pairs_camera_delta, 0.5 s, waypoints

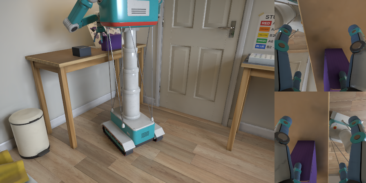R -109 -581 1988, -5 95 32, 12 32 -94, 126, tips 0 -73 123, 73 0 123, 0 73 123, -73 0 123. L -326 -476 1736, 6 89 46, -99 10 -8, 126, tips 0 73 123, 73 0 123, 0 -73 123, -72 0 123. Base. Camera 1133, 0 -92 -38

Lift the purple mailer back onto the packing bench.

R: position x=-3 y=+2 z=-3 rotation rx=-0.1 ry=-0.1 rz=+0.0 grip=-1 thumb thumb_x=+0 thumb_y=+0 thumb_z=+0 middle middle_x=+0 middle_y=+0 middle_z=-1 ring ring_x=+0 ring_y=+0 ring_z=+0 | L: position x=+2 y=-2 z=+3 thumb thumb_x=+0 thumb_y=+0 thumb_z=-1 index index_x=-1 index_y=+0 index_z=+0 middle middle_x=+0 middle_y=-1 middle_z=+1 ring ring_x=-1 ring_y=+0 ring_z=+0 | base forward=+0 left=+0 turn_left=+0.1
